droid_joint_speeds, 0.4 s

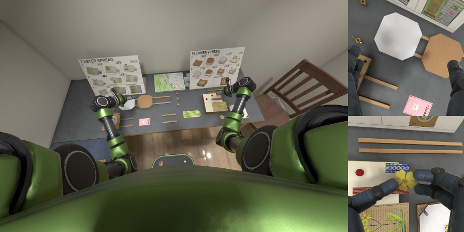R joints 31 17 87 35 -99 49, 601 -446 95, 48 -20 -86, 6 -96 26, 21, tips 0 -19 129, 12 18 131, -12 18 130. L joints 21 0 111 45 -85 85, 558 309 132, 47 9 -88, 33 -94 8, 126, tips 0 75 145, 12 -74 147, -12 -74 147. Torso joints 668. Base. Camera 93 -6 851, 41 -3 -91, -9 -100 0

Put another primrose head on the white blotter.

[0.12, -0.11, 0.08, 0.20, 0.33, 0.48, 0.96, 0.000, 0.000, 0.000, 0.000, 0.000, 0.000, 0.000, 0.000, 0.000, 0.00, 0.00, 0.00, 0.00, 0.00, 0.00, 0.00, 0.000, 0.000, 0.000, 0.000, 0.000, 0.000, 0.000, 0.000, 0.000, 0.000, 0.000, 0.000, 0.000]
